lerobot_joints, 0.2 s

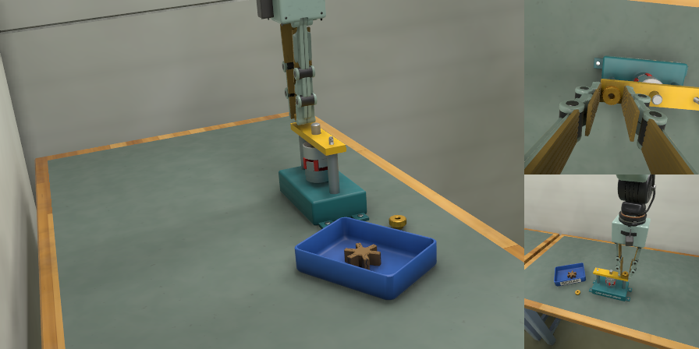R joints 10 36 103 0 41 -8, 780 -136 164, 0 0 -100, 5 100 0, 34. Torso joints 153. Camera 1197 1045 510, -25 -90 -35, -95 30 -10
{"j1.pos": 10.4, "j2.pos": 36.2, "j3.pos": 103.0, "j4.pos": 0.2, "j5.pos": 40.7, "j6.pos": -7.6, "grip.pos": 19, "t1.pos": 153.3}

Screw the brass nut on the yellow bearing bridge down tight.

{"j1.pos": 10.4, "j2.pos": 36.3, "j3.pos": 103.0, "j4.pos": 0.2, "j5.pos": 40.8, "j6.pos": -29.1, "grip.pos": 19, "t1.pos": 153.3}
